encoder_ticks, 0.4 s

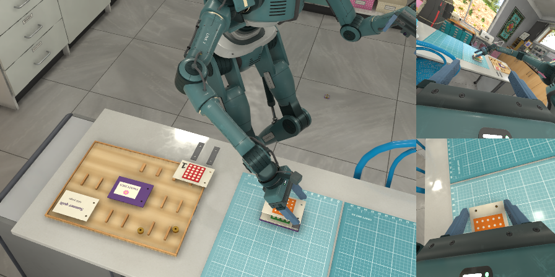R joints 71 60 -90 63 -62 38 -45, 614 -423 59, 56 34 -76, 50 -86 -1, 79. L joints 24 20 11 106 -80 88 -27, 464 168 287, 23 -97 -7, -92 -24 32, 110. Torso joints 341. Base. Camera 1007 -1080 1136, -52 43 -74, 63 77 0
2859,2732,1029,2764,1347,2485,1538,79,2324,2276,2175,3258,1141,3044,1737,110,341,0,0,2048

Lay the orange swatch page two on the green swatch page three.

2843,2725,1034,2753,1356,2477,1523,73,2324,2276,2175,3258,1141,3044,1737,110,341,0,0,2048
